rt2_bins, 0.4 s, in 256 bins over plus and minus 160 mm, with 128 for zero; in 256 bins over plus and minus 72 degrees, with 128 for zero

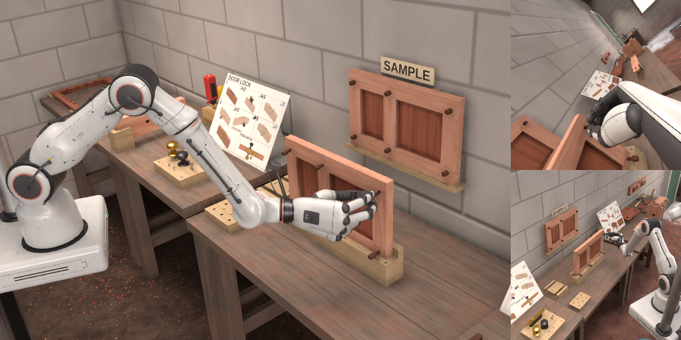R 857 -185 277, 93 35 -14, 36 -93 0, 2, tips 22 54 176, 33 76 178, 8 79 178, -15 61 79, -31 60 72. Base. Camera 366 -1382 1044, 16 87 -46, 97 -23 -10

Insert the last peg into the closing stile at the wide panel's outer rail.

0 137 132 128 128 128 128 255 128 128 128 128 128 128 128 128 128 128 128 128 128 128 128 128 128 128
